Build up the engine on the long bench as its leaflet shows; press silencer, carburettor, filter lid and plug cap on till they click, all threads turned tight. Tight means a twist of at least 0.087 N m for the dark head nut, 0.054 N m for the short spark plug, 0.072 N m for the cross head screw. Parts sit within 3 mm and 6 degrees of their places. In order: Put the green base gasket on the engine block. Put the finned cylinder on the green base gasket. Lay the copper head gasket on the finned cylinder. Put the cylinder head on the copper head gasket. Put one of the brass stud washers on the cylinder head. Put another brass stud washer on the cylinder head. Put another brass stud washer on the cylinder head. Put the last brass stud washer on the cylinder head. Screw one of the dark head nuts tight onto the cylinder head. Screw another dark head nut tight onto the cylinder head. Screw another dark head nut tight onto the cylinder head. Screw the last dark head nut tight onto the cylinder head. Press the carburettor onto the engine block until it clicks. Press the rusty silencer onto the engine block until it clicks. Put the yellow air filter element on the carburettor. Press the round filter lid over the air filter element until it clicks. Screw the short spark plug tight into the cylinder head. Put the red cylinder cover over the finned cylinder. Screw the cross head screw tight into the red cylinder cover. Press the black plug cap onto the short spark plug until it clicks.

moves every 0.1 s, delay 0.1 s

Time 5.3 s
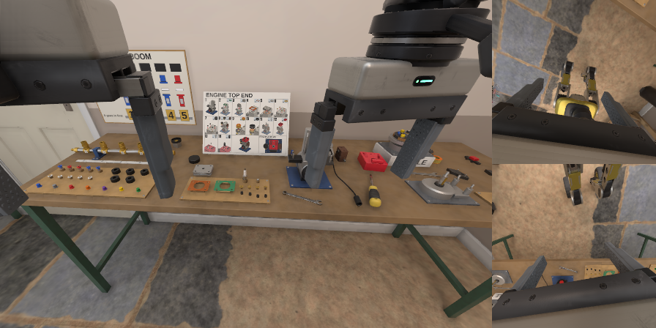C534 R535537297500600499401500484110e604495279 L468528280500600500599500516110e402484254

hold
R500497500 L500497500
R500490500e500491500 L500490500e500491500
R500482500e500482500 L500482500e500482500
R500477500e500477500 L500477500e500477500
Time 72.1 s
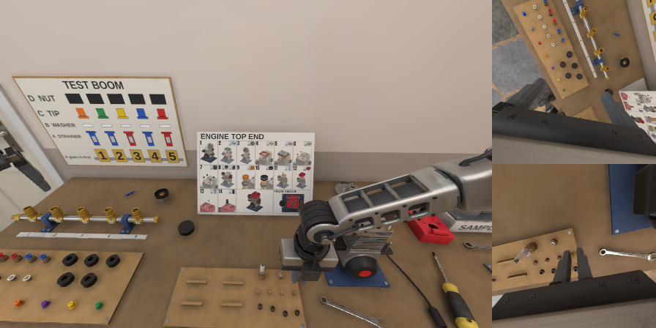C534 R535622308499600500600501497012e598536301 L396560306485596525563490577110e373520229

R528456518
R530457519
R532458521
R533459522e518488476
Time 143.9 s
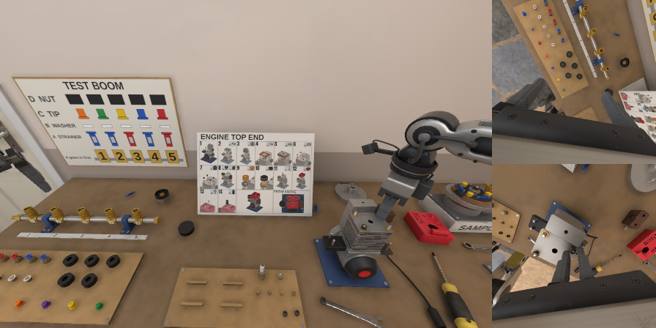C534 R584589328500600500567500574015e624528268 L396560306485596525563490577110e373520229

R500500500500493500485
R499500499500520500500e500495499
R498500498500542500500
R498500498500551500500
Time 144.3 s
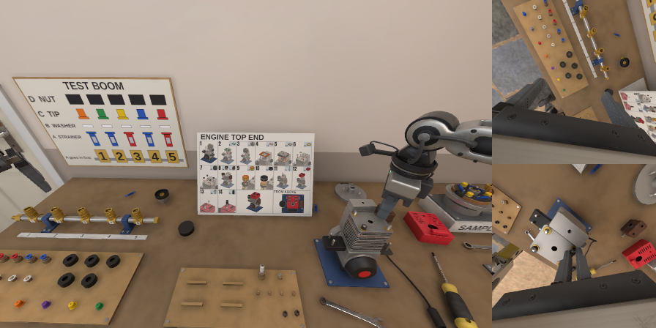C534 R584589328500600500569500572009e623528268 L396560306485596525563490577110e373520229

R498500499500553500500
R497500499500553500500
R497500500500553500500
R497500501500553500500
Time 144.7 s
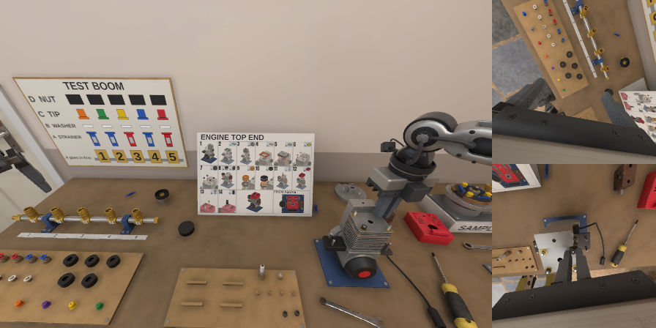C534 R582589328500600500600500501009e623528269 L396561306485596525563490577110e373520229

R498500501500549500500e498496503
R499500501500531500500
R500500500500508500510
R501500500500480500506
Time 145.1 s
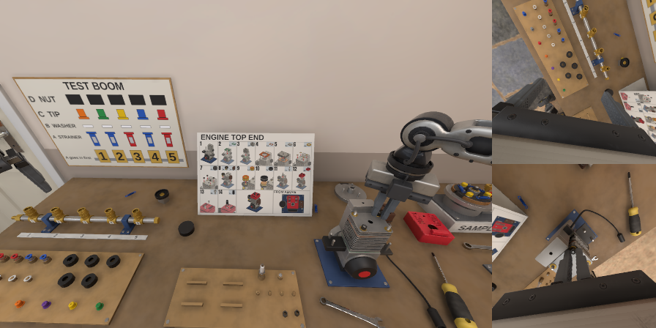C534 R582589328500600500585500447009e623527269 L396561306485596525563490577110e373520229

R502500499500458500500
R503500499500449500500
R503500500500447500500
R503500501500447500500
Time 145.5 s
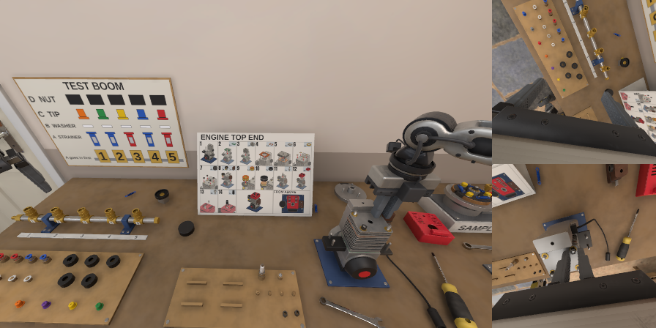C534 R583589328500600500600500505015e623528269 L396561306485596525563490577110e373520229

R502500501500447500500e500498499
R502500501500447500500
R502500502500450500500
R502501501500469500500
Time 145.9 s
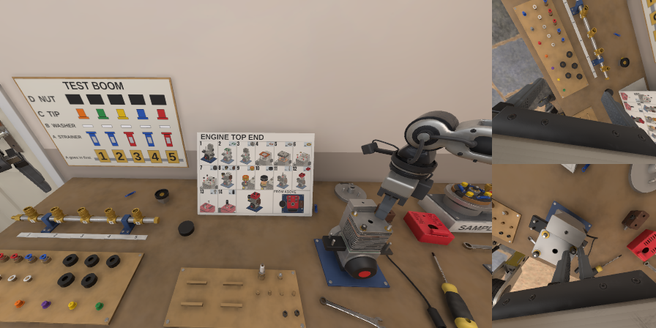C534 R583589328500600500567500575015e623528268 L396560306485596525563490577110e373520229

R500500500500493500485
R499500499500520500500
R498500499500542500500
R498500499500552500500e500499500
